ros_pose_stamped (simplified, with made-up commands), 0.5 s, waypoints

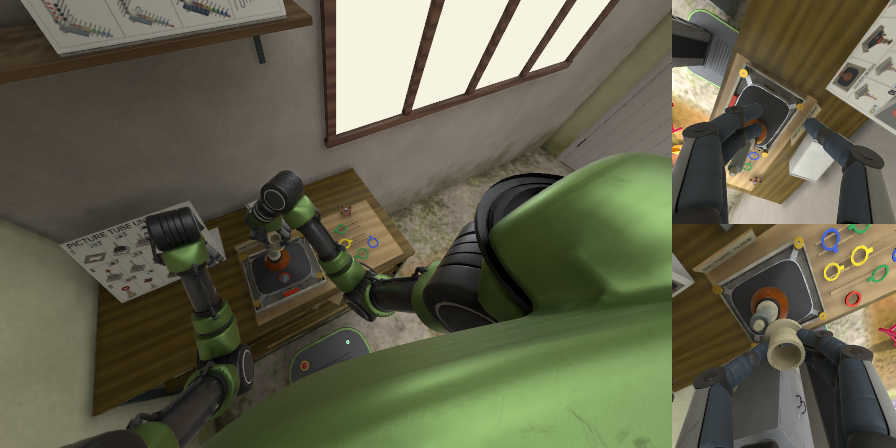R 458 2 1122, 0 -1 -100, -35 -94 1, 26, tips 0 -22 144, 12 22 147, -12 21 147. L 499 190 1124, 0 0 -100, 90 43 0, 46, tips 0 31 145, 12 -31 147, -12 -31 146. Base. Camera 95 -30 1730, 47 -23 -85, -43 -90 0
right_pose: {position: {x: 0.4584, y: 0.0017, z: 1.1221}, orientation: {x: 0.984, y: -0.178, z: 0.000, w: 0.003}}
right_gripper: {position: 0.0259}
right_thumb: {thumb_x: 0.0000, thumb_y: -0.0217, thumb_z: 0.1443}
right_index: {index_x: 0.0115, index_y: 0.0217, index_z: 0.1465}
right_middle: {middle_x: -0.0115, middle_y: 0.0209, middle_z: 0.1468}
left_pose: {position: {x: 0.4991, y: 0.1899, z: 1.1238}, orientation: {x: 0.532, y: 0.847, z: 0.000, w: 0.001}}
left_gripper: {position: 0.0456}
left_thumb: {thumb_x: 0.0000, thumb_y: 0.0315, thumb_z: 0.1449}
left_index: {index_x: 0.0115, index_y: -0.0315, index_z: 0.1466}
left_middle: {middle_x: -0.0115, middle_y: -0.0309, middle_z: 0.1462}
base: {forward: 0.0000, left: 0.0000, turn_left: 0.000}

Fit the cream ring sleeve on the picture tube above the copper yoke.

right_pose: {position: {x: 0.4837, y: 0.0294, z: 1.1004}, orientation: {x: 0.984, y: -0.178, z: 0.000, w: 0.019}}
right_gripper: {position: 0.0113}
right_thumb: {thumb_x: 0.0000, thumb_y: 0.0013, thumb_z: 0.1353}
right_index: {index_x: 0.0115, index_y: -0.0003, index_z: 0.1375}
right_middle: {middle_x: -0.0115, middle_y: -0.0011, middle_z: 0.1378}
left_pose: {position: {x: 0.4995, y: 0.1906, z: 1.1235}, orientation: {x: 0.532, y: 0.847, z: 0.000, w: 0.000}}
left_gripper: {position: 0.0457}
left_thumb: {thumb_x: 0.0000, thumb_y: 0.0315, thumb_z: 0.1448}
left_index: {index_x: 0.0115, index_y: -0.0314, index_z: 0.1467}
left_middle: {middle_x: -0.0115, middle_y: -0.0315, middle_z: 0.1461}
